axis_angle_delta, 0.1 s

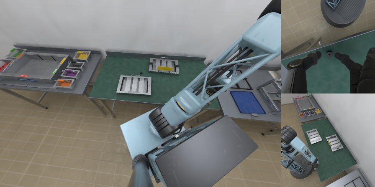R 99 -451 65, 0 0 -100, 81 59 0, 42, tips 0 -34 176, 30 123 158, 0 32 178, -30 124 157. Base. Camera 1 173 837, 46 -23 -86, -44 -90 0

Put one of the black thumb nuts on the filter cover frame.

position: 0.5 -0.4 -0.6; gripper: 4.2; thumb: 0.0 0.0 0.0; index: 0.0 0.2 -0.1; middle: 0.0 0.0 0.0; ring: 0.0 0.0 0.0
base: 0.0 0.0 0.0
